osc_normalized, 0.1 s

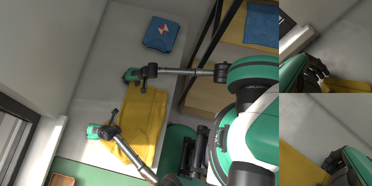R 471 -278 16, 0 1 -100, 100 -2 0, 34, tips 15 22 124, 21 71 125, 4 71 125, -13 72 122, -28 74 109. L 576 21 15, -1 0 -100, -100 1 1, 34, tips 14 -22 124, 21 -71 125, 4 -71 125, -12 -72 122, -27 -74 109. Base. Camera 319 168 1199, 8 -32 -94, -97 -24 0

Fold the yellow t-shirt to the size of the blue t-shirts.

[0.000, 0.000, 0.000, 0.000, 0.000, 0.000, 0.29, 0.000, 0.000, 0.000, 0.000, 0.000, 0.000, 0.000, 0.000, 0.000, 0.000, 0.000, 0.000, 0.000, 0.000, 0.000, 0.000, 0.000, 0.000, 0.000, 0.000, 0.000, 0.29, 0.000, 0.000, 0.000, 0.000, 0.000, 0.000, 0.000, 0.000, 0.000, 0.000, 0.000, 0.000, 0.000, 0.000, 0.000, 0.000, 0.000, 0.000]
